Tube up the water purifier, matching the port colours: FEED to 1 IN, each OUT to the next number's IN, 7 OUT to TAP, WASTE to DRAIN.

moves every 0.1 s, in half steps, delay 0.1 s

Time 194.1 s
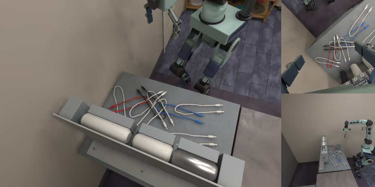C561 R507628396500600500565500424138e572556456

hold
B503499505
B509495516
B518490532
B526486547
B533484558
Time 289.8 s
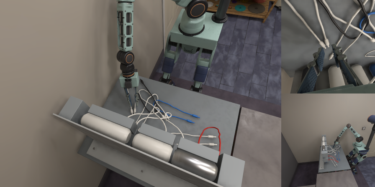C561 R461719355499588453600499497026e482590441

hold
hold
R495500497
R491506495
R497518494
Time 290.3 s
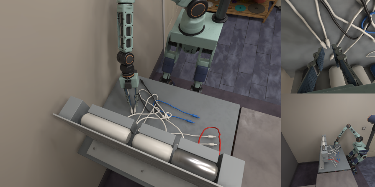C561 R460719355498588453600500497026e482590440

R505530493
R507536491
R503534491502502500500
R511524494
R520510497
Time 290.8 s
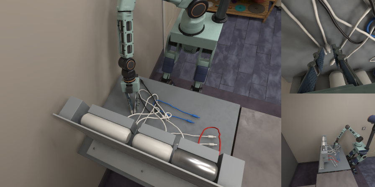C561 R461727353499589454600500496026e479595435

R520506501
R512510502
R508514501
R508518499502498498474
R508518499502498498500
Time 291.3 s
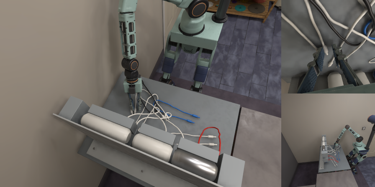C561 R463729352497589454600501496026e480595433

hold
hold
hold
hold
hold
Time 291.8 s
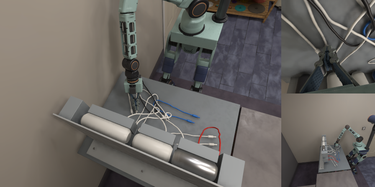C561 R464729352497589454600501496000e480595432

hold
hold
hold
R505498503
R503478508502500498520
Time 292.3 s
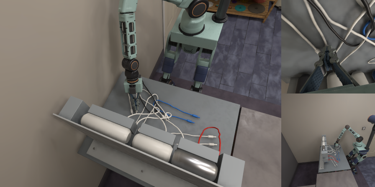C561 R464729352498589454600501496000e480595433

R497456509508500499500
R493450509516500500500
R492464501
R494486499504500499500
hold
